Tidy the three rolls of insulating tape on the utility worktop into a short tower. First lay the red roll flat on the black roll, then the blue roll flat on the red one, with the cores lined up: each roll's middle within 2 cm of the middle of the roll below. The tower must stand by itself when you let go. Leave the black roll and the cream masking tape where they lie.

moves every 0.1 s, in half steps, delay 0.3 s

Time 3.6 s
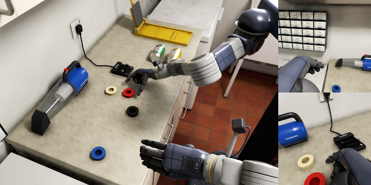C545 R488700460438567460444498583065t515492624i515601625m506544574r490540566l478539559e549623400 L513638336472569567595530509096t515512623i521394624m504394625r487393622l472396602e594673324

R479522486500500498500t500511500i500488500
R485518491t500510500i500488500
R492512495t500511500i500488500
R498506498502500500500t500511500i500495500
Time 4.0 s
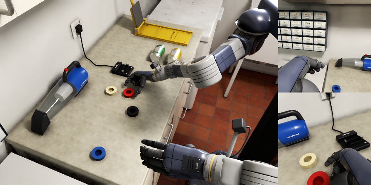C545 R484703458438567460444499583049t515502625i516589625m506544574r490540566l478539559e549625400 L513638336472569567595530509096t515512623i521394624m504394625r487393622l472396602e594673324

Rt500503500
R502500500i500494500m500500499r500500499
Rt500506499i501487498m500500497r500500497l501500497
Rt500511499i501484498
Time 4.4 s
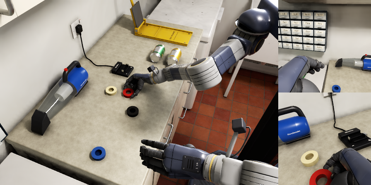C545 R482706457439568460444498583035t516512625i515580626m506544574r490540566l478539559e550627399 L513638336472569567595530509096t515512623i521394624m504394625r487393622l472396602e594673324

Rt500513499i501487498m500500497r500500497
Rt500516498i501486498m500500497r500500497l501501498
R502492500m500500497r500500497l501501498
R502476500m500500497r500500497l500500498e498472504
R505458492i501485497m500500497r500500497l500500498
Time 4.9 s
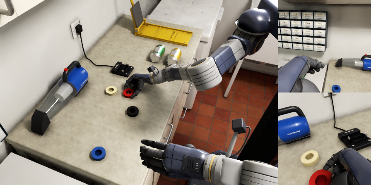C545 R482706457439568460444498583034t516511625i515576625m506544571r490540563l479539557e550627399 L513638336472569567595530509096t515512623i521394624m504394625r487393622l472396602e594673324

R510442481
R520444460m500500497r500501498l500501498
R532466433
R538488419i502485498m501500497r499501498l500501498e575480449
